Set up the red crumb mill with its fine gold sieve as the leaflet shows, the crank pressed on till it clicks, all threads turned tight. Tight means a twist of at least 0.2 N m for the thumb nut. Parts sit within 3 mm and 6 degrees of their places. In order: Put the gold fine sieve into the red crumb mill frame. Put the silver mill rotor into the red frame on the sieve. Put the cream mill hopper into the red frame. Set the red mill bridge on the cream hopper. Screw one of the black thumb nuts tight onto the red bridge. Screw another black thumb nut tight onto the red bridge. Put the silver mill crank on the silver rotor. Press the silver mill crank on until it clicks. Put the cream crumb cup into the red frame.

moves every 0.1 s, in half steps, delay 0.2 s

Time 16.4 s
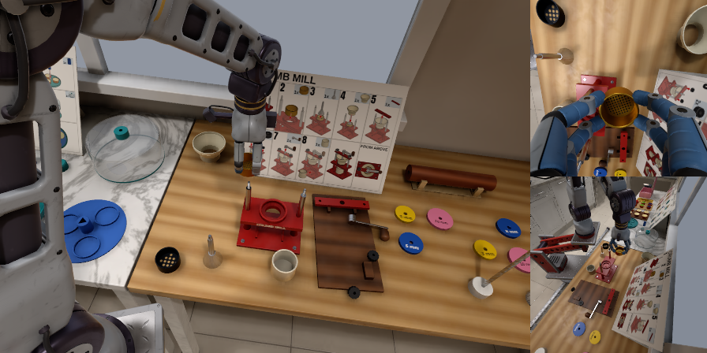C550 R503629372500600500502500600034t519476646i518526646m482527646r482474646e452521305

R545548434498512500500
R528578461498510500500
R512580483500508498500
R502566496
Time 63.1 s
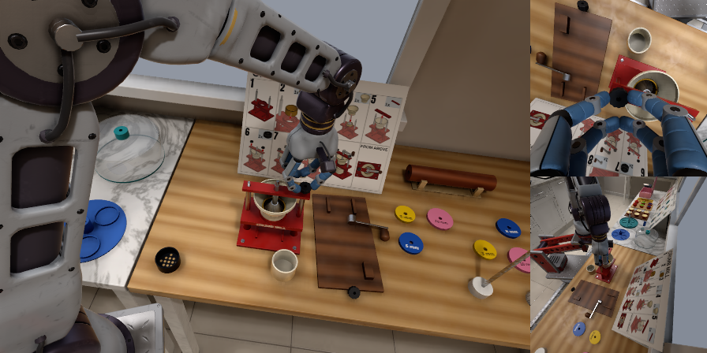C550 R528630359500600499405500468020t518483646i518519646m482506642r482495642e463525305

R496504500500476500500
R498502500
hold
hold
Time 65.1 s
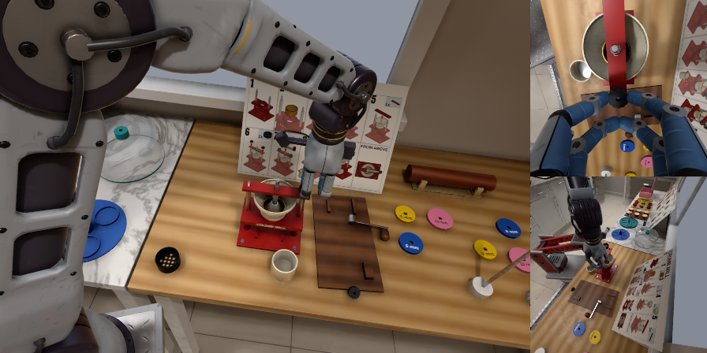C550 R533631354500600499536501593020t518482646i518518646m482506642r482495642e465525304

R485502488500622500500
R483502490500622500500
R483504494500622500500
R482504498500622500500
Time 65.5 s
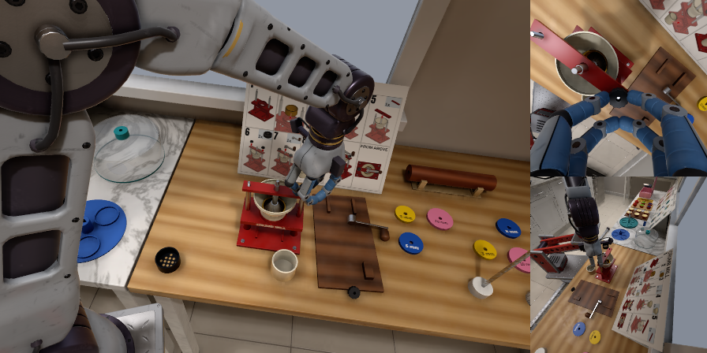C550 R530631351500600500593500536020t518482646i518518646m482506642r482495642e463524302

R482504502500622500500
R481502504500622500500
R483502508500620500500
R485504512500620500500
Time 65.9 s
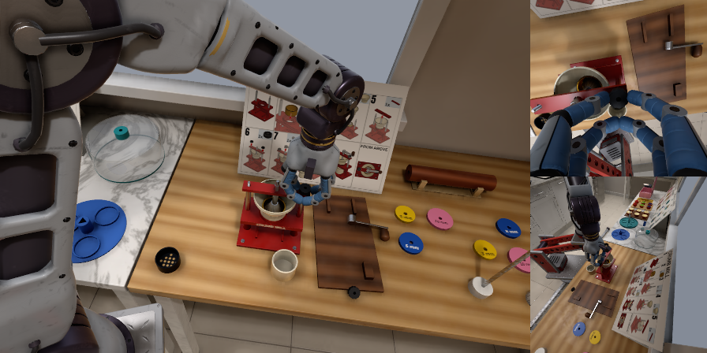C550 R527631351500600500593500464020t518482646i518518646m482506642r482495642e461523301

R488504515500620500500
R490504515500620500500
R494504517500620502500
R498504518502622502500
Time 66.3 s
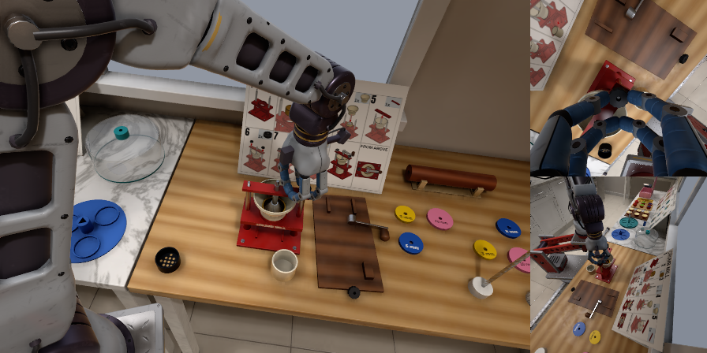C550 R525631354501600500526499403020t518482646i518518646m482506642r482495642e460523302

R502504518502622500500
R504504517500614500500
R503504510500574502500
hold
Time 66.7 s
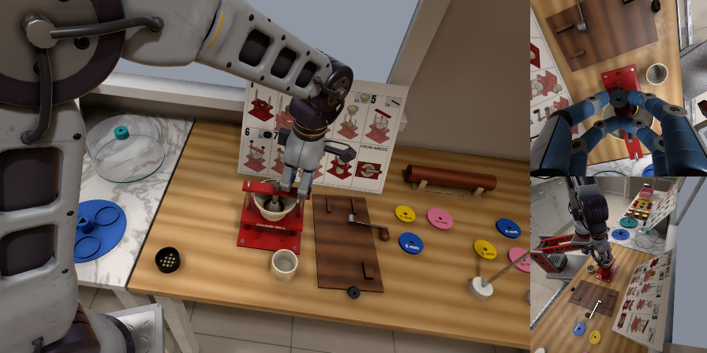C550 R525631358501600500447500415020t518482646i518518646m482506642r482495642e461524304

R498502502500506500500
hold
R498504500
hold
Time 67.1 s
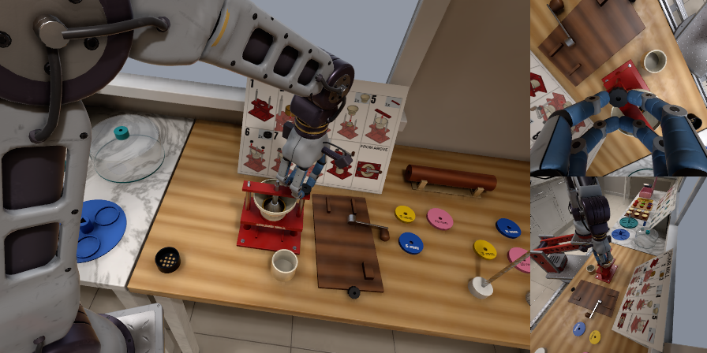C550 R525631358501600499436500423020t518482646i518518646m482506642r482495642e461524304

R498504500500496502500t500510497i500486495m500493497r500507497
R496504500500488502500t500501500i500499500m500499500r500501500
R494500495500460502500t500499500i500501500m500501500r500499500
R493492489500418500500
R494486483500388500500t500500499i500501499m500501499r500499499
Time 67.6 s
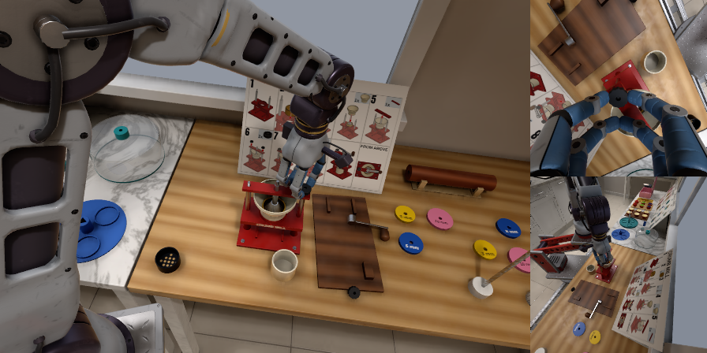C550 R525631358500600499440499420022t519481647i518519647m482507643r482494643e461524304

R498482480500376500500t500500499i500501500
R502488480500374502500t500497500i500503500m500503500r500497500
R506494483500374500500t500497500i500502500m500507502r500492502
R510500485500374500500t500499500m500510503r500489503
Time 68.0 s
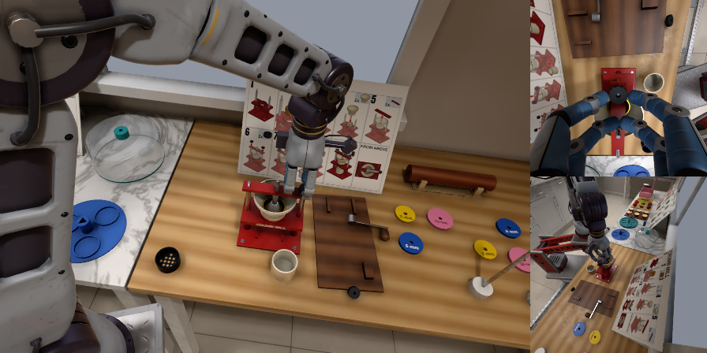C550 R524628355500600500512500401025t518480646i518521646m482509642r482493642e459522301

R512500485498374500500m500510503r500489503
R515500490498374500500m500507502r500492502
R517498492500374500500
R519500496500374500500m500503501r500497501
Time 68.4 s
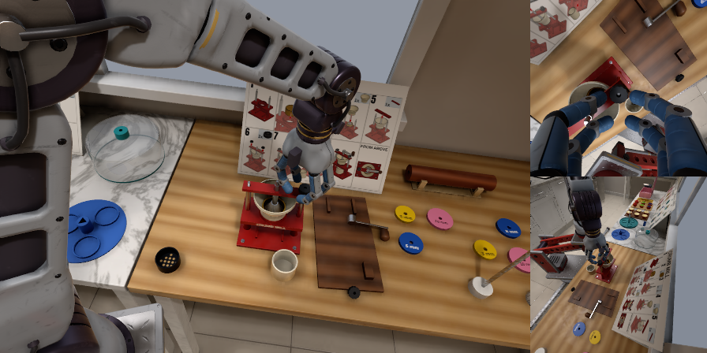C550 R526628351500600499584500446028t518478646i518522646m482518645r482482645e460522300

R520500500500374500500r500498501
R519500506498374500500
R517500508498374500500
R513502513498374500500
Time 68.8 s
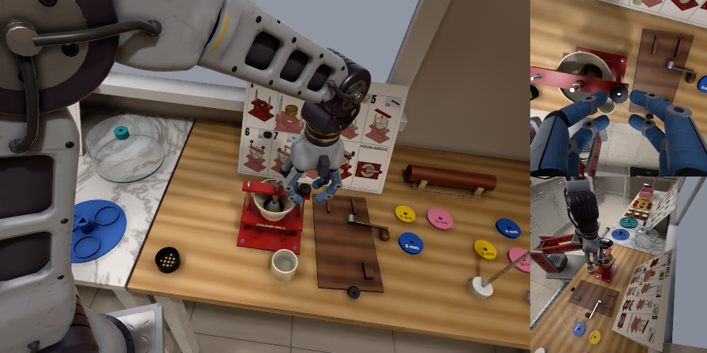C550 R530628351500600500595500530028t518478646i518522646m482522646r482478646e462523301

R512500515500374500500
R508500519500374500500
R504500519500374500500
R500500520498374500500
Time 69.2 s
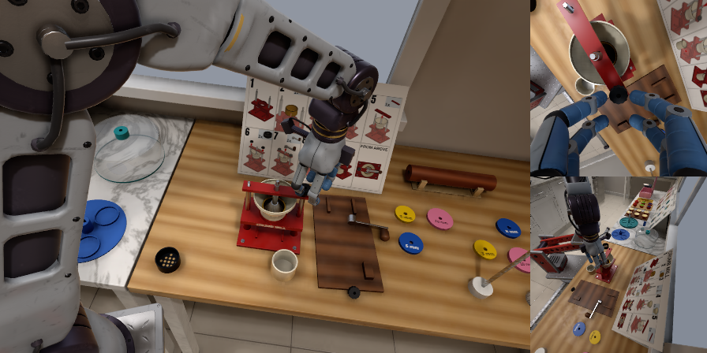C550 R533628354500600500537500593028t518478646i518522646m482522646r482478646e464524303

R496500518498374500500
R492502517500374500500
R488506515500374500500
R485510512500374500500
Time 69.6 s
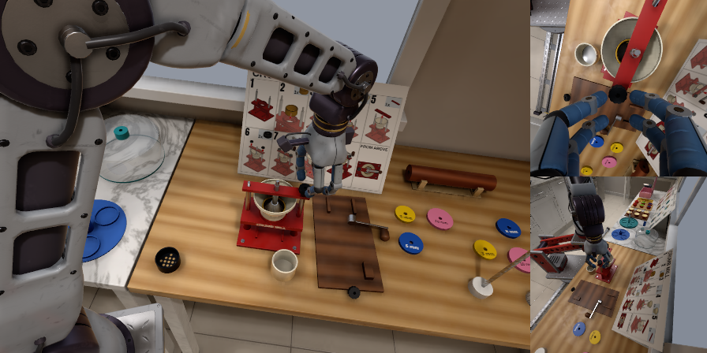C550 R533628357500600499452501588028t518478646i518522646m482522646r482478646e465525305

R483510508498374500500
R481510504498374500500
R480512500500374500500
R484510498500400500500
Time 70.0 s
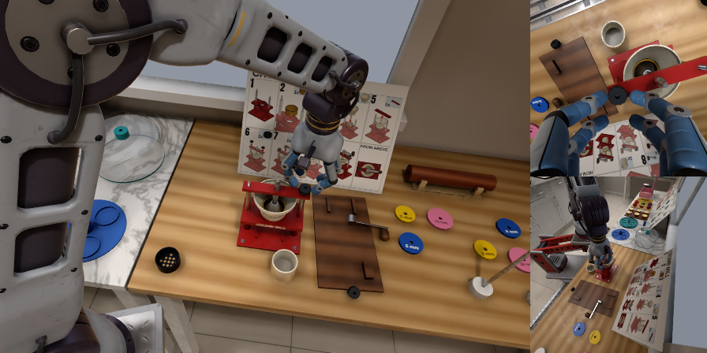C550 R530630360500600499402500520028t518478646i518522646m482522646r482478646e464525306

R492504499500446500500
hold
hold
hold
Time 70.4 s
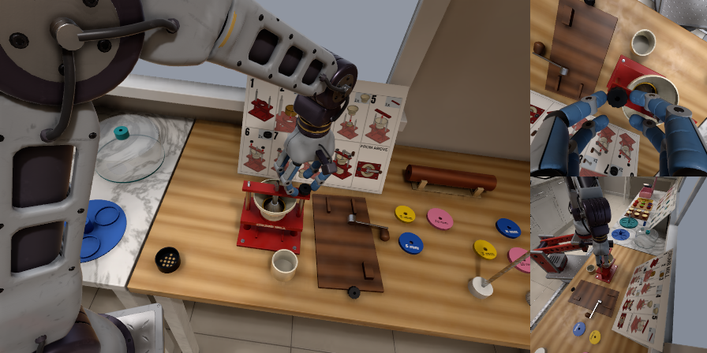C550 R527631360500600500407500464028t518478646i518522646m482522646r482478646e463525306

R502500500500508500500t500501500i500499500m500499500r500501500
R504500500500522500500t500504500i500496500m500496500r500505500
R510500501500562500500
R516500500500600500500t500499500i500496500m500496500r500505500
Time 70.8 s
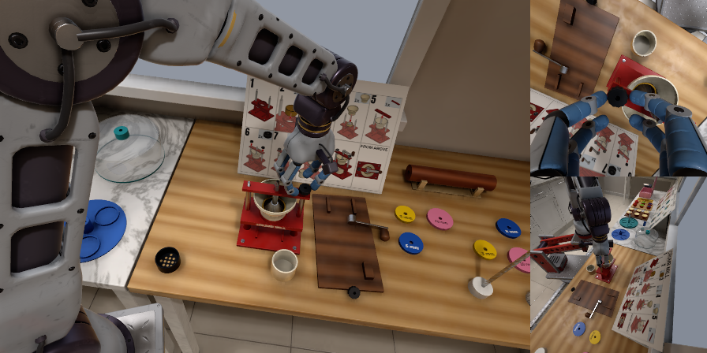C550 R527631360500600500406500467027t518479646i518522646m482522646r482478646e463525306

R518502498500622500500t500507498i500491497m500492497r500508497
R517502494500626500500t500521491i500471486m500473487r500527486
R517500492500626500500t500534482i500456472m500459473r500541472
R513500487502626500500t500536478i500453467m500462472r500537472
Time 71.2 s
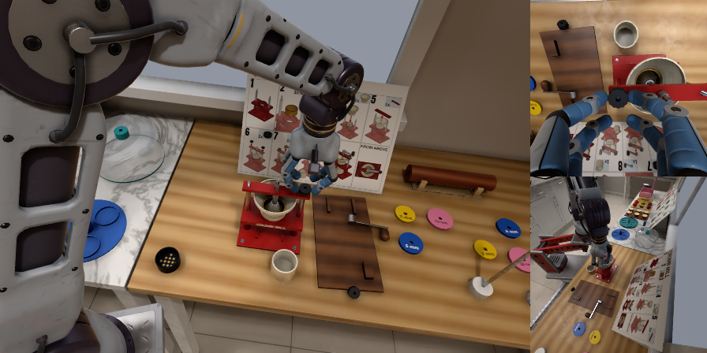C550 R530631359500600499406500534022t518480646i518518646m482514645r482487645e465526306

R512500483502626500500t500536479m500467477r500532477
R508498483500626500500t500534481i500455470m500469479r500530479
R502498482500626500500t500532482i500456471m500470480r500530480
R498500482500626500500t500532483i500457473m500471481r500529481
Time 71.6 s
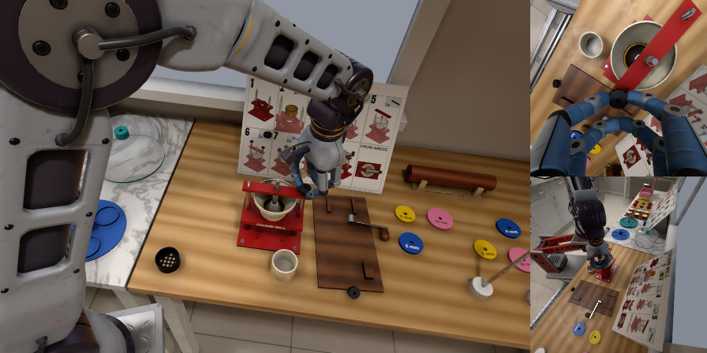C550 R533632357500600500466500594019t518483645i518518645m482505641r482496640e466526305

R494500481500626500500t500529485i500460477m500474484r500525484
R492500483500626500500t501528486i500461478m500475485
R488500485500626500500i500461477m500475484r500525484
R485500488500626500500t501527487i500462479m500476485r500523486
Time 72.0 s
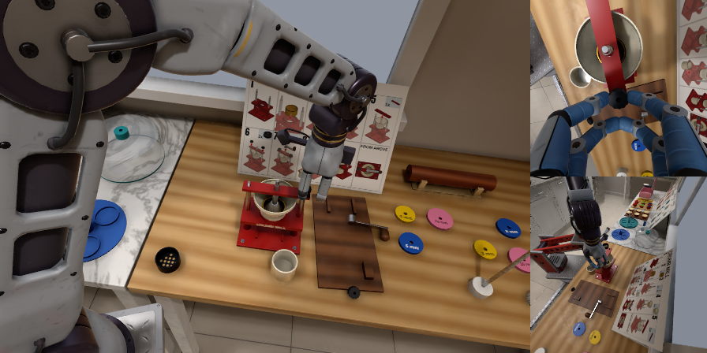C550 R532632353500600499551501586019t518483645i518518646m482505642r482496641e465525303

R483500492500626500500t500526488i500463480m500477486
R480500496500626500500t500525488r500522487
R480500500500626500500i500464481m500478487r500521487
R479500504500626500500t500524489i500465482m500480488r500520488
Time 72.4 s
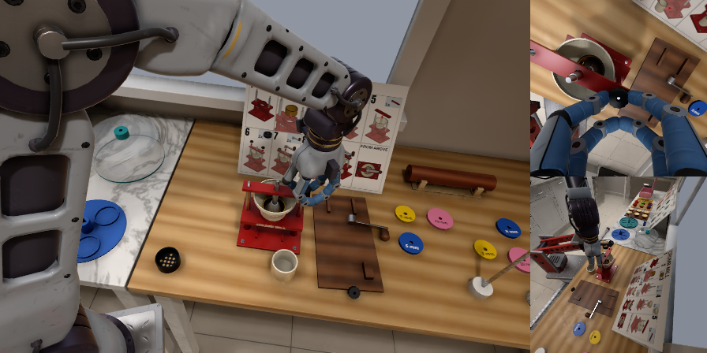C550 R529632351500600499599500516019t519483646i518518646m482506642r482496641e462523302

R481500508500626500500t500523489i500466483m500480489r500519489
R485500510500626500500i500467483m500481489
R488500515500626500500t499522490m500482490r500518490
R490500517500626500500i500468484
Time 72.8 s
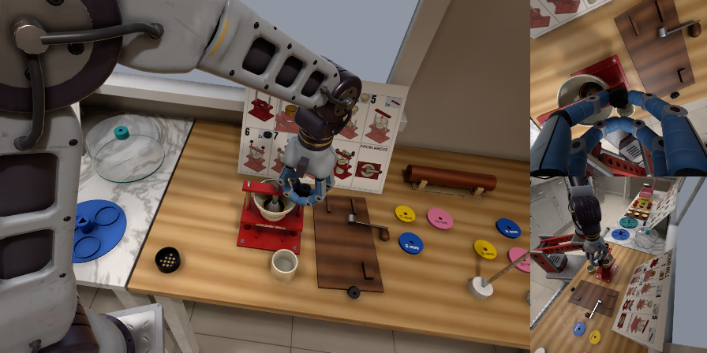C550 R526632352500600499575500434019t519483646i518518646m482506642r482496641e461523302

R494500517500626498500
R498500518500626498500
R502500518500626500500t500522490m500483490r500517490
R504500517502618500500i500469485m500483491r500517491
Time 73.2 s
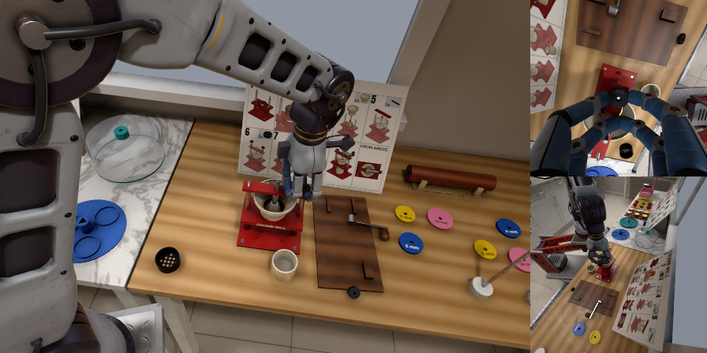C550 R524632355500600499498499400020t518482646i518518646m482506642r482495642e461523303

R503500510502578500500t501521491r500516491
R502500504500534500500
Ri500470485m500484491
Ri500471486m500485492r500515492
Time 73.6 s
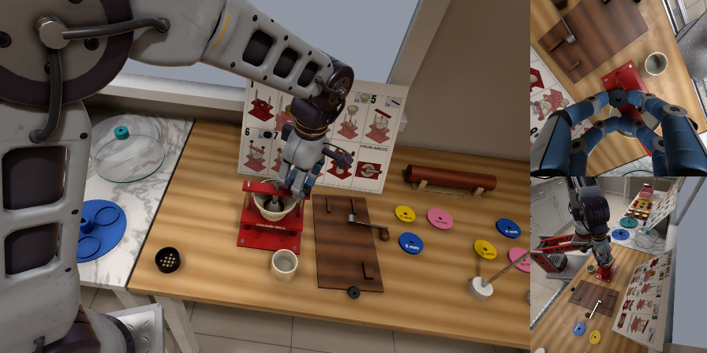C550 R525632358500600500436500423020t519482646i518518646m482506642r482495642e462524304

Rt499520491i500472487r500514492
R498500500500494500500t500511497i500485495m500492497r500507497
R498500500500488500500t501500500i500499500m500499500r500501500
R496496496500460500500t500499500i500501500m500501500r500499500
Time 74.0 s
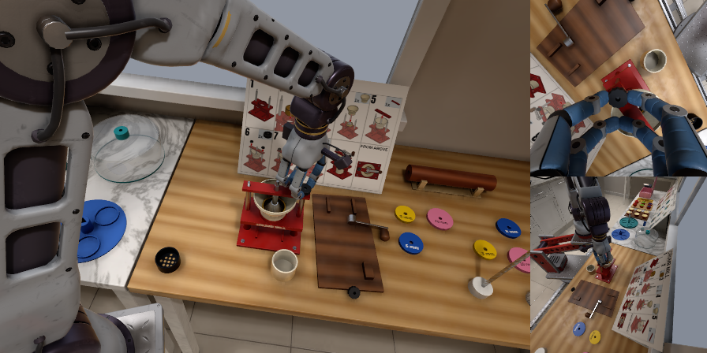C550 R525632358500600499436499423020t519482646i518518646m482506642r482495642e462524305

R493490489500418500500
R494484483500386500500t499500499i500500499m500500499r500500499
R498482482500376500500t500500499i500500499m500501499r500499499
R502488480500374502500t500497500i500502500m500503500r500498500
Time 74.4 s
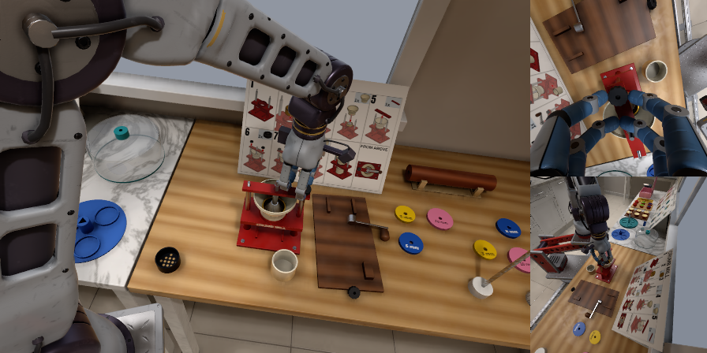C550 R524630356500600500480500402024t519480647i518520647m482508643r482493642e460523303

R506496481498374502500t500497500m500508502r500492502
R510500483498374500500t500499500m500510503r500489503
R512500485500374500500m500510503r500489503
R515498490500374500500m500507502r500492503
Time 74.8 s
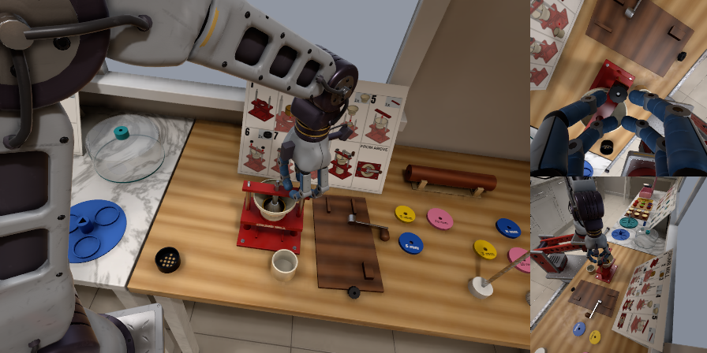C550 R525628352500600499562499422028t519477646i518522646m482514644r482487644e459522301

R519500494500374500500r500495502
R519500496500374500500m500503501r500497501
R518500500500374500500
R518500504498374500500
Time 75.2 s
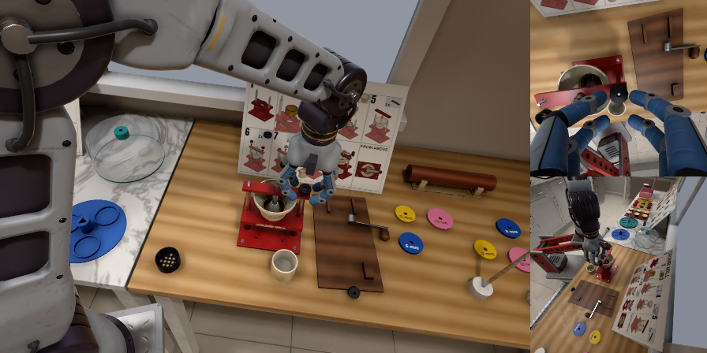C550 R529628351500600500600500498028t519478646i518522646m482521646r482479646e461523301

R517500510498374500500
R515500512500374500500
R512498515500374500500
R508500517500374500500
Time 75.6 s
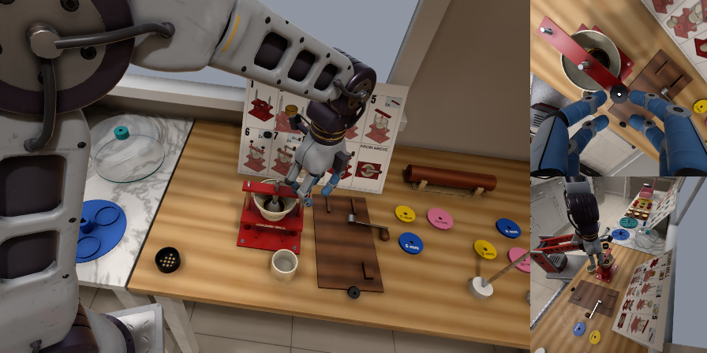C550 R532628352500600500566500576028t519478646i518522646m482522646r482478646e463524302

R504500521498374500500
R500500520498374500500
R496500520500374500500
R492502515500374502500
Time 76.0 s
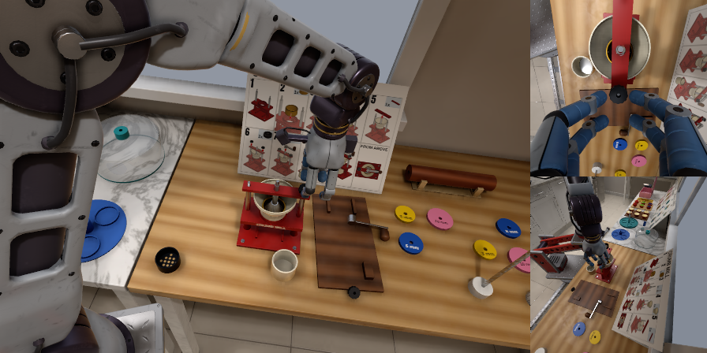C550 R533628356500600499484501599028t519478646i518522646m482522646r482478646e465525304

R488506515500374502500
R485510512500374500500
R483510508500374500500
R481510504500374500500
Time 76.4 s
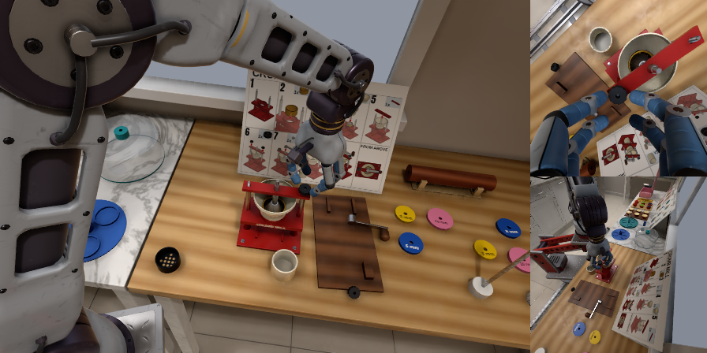C550 R531629359500600500414500550028t519478646i518522646m482522646r482478646e465525306

R482512502500374500500
R484508498500400500500
R492504499500446500500
hold
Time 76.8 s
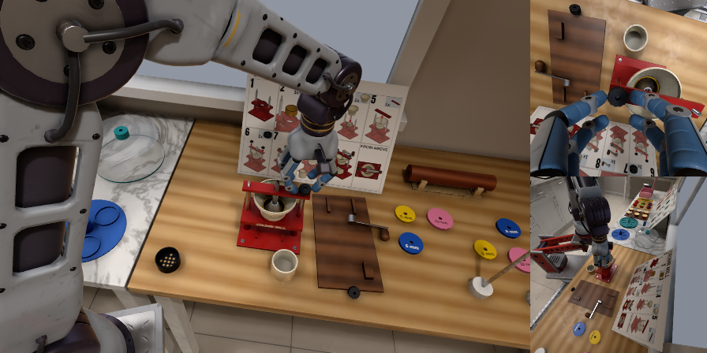C550 R527631359500600499404499471028t519478646i518522646m482522646r482478646e463525306

hold
hold
R502500500500508500500t499502500i500497500m500497500r500503500
R504500500500524500500t499504500i500495500m500496500r500504500
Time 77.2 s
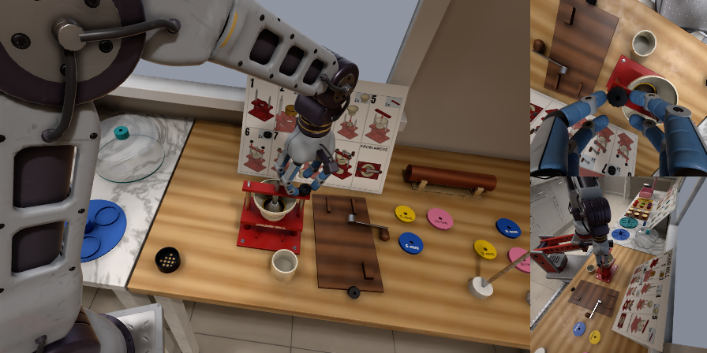C550 R527631359500600500407500464028t519478646i518522646m482522646r482478646e463525306

R508500501500562500500m500495500r500504500
R514500499500598500500t500499500i500499500m500499500r500501500
R518502498500620500500t501514494i500480491m500481492r500519492
R519502494500626500500t501528486i500462478m500464479r500537479
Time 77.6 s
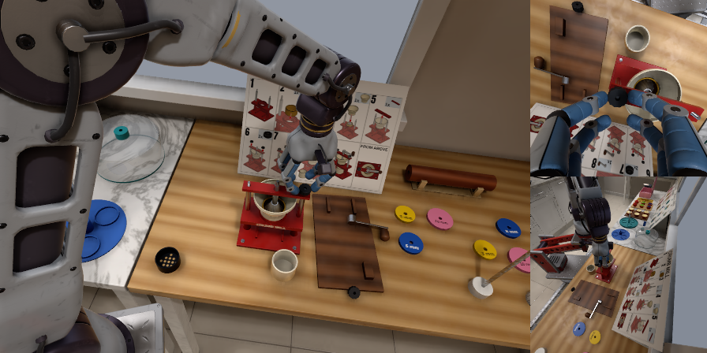C550 R529631360500600500400500502024t518479647i518519647m482518646r482482646e464525306

R517500492500626500500t500536478i500452465m500456467r500544467
R515498488500626500500t500535479i500453466m500467475r500533475
R512498485500626498500t499535479i500452465m500466475r500533475
R510498483500626498500i500452466m500467476r500533476
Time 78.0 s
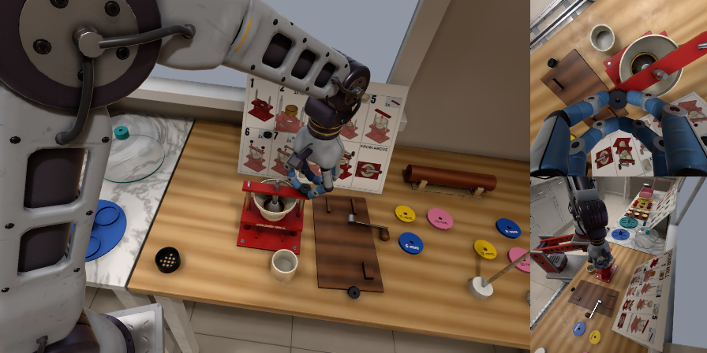C550 R532632358499600499437500578019t519482645i518517645m482505640r482496640e466526306

R506498483500626498500t500534480
R502498482500626500500
R498498482500626500500
R494498481500626500500
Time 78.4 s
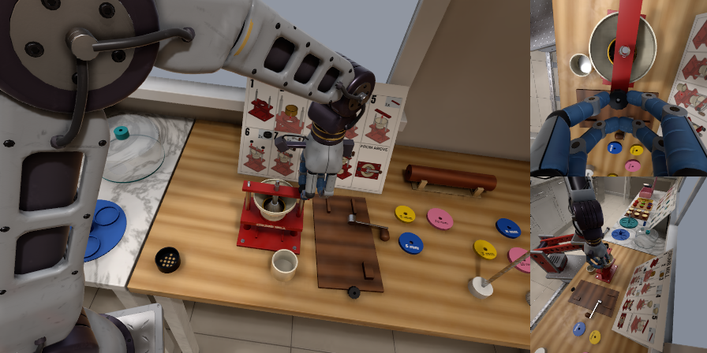C550 R533632354500600499520501598018t519483645i518517645m482505641r482496641e466525304

R490498483500626498500
R485498486500626498500
R483498488500626500500
R481498492500626500500
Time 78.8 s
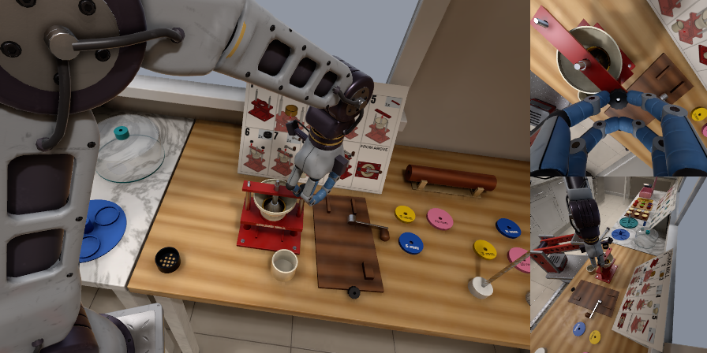C550 R531632352500600499588500547018t519483645i518517645m482505641r482496641e463524302

R480498496500626500500
R480498500500626500500
R481498504502626500500
R483498508502626500500
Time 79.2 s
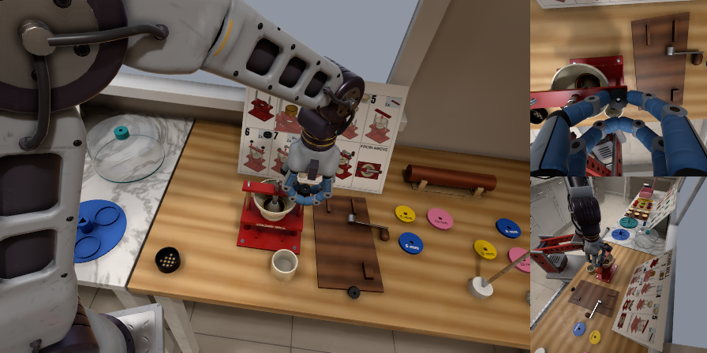C550 R527632351500600499593499462018t519483645i518517646m482505641r482496641e461523302

R485498512500626500500
R488498515500626500500
R492498517500626500500
R496498518502626500500
